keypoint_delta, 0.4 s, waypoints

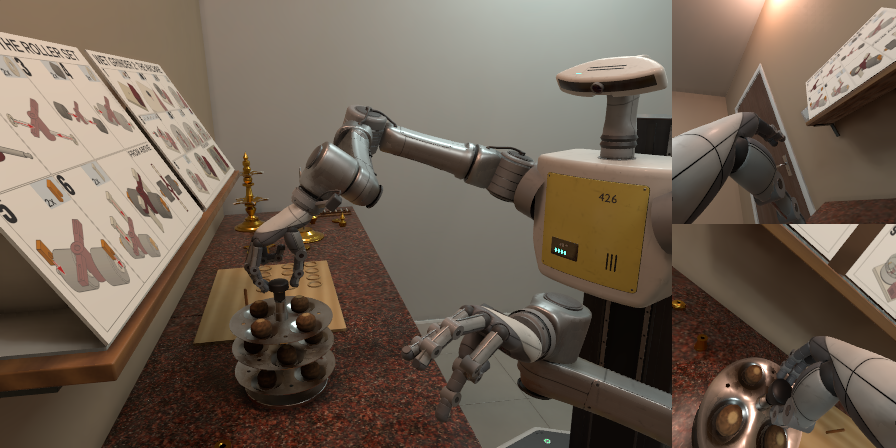R -123 340 825, 0 100 1, -99 0 -12, 38, tips 14 24 134, 26 78 135, 7 78 135, -10 43 71. L 90 321 464, -77 46 -45, 27 87 42, 104, tips 9 10 133, 25 -111 135, 7 -113 136, -11 -44 71. Base. Camera 558, -1 27 96, 100 5 0

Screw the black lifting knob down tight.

R499500502472500537527501462t500501500i500500500m500500500r500500500 L500500501500500499500500499t500500500i501498499m500501500r500500500 B500500500
